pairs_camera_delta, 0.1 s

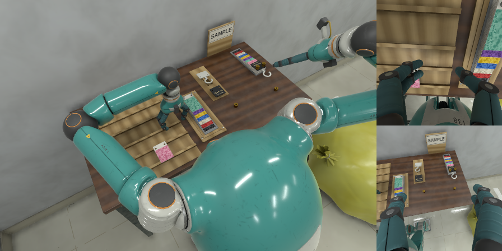R 353 -219 718, -21 -12 97, 93 -34 16, 126, tips 0 -75 146, 12 74 147, -12 74 147. L -57 -17 896, 2 57 82, 87 -41 27, 63, tips 0 41 146, 12 -40 147, -12 -40 147. Base. Camera 811, -3 -56 -83

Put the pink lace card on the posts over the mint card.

R: position x=+0 y=+0 z=+0 rotation rx=+0.0 ry=+0.1 rz=+0.0 | L: position x=-21 y=+39 z=-26 rotation rx=-0.4 ry=+0.5 rz=+0.3 grip=+1 thumb thumb_x=+0 thumb_y=+0 thumb_z=+0 index index_x=+0 index_y=-1 index_z=+0 middle middle_x=+0 middle_y=-1 middle_z=+0
